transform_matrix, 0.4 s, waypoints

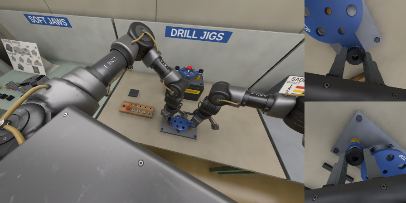R 480 -81 105, 0 1 -100, -90 43 0, 31. L 435 82 105, -1 -1 -100, -87 49 0, 31. Base. Head 28 54. Camera 115 35 711, 52 28 -81, 47 -88 0
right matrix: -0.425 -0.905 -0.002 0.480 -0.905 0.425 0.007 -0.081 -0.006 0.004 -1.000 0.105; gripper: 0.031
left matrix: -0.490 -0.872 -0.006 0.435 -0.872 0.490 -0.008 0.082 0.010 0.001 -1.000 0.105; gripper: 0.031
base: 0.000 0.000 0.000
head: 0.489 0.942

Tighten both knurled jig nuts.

right matrix: -0.939 -0.344 -0.004 0.479 -0.344 0.939 0.004 -0.083 0.002 0.005 -1.000 0.105; gripper: 0.041
left matrix: -0.972 -0.235 0.000 0.436 -0.235 0.972 0.001 0.084 0.000 0.001 -1.000 0.106; gripper: 0.041
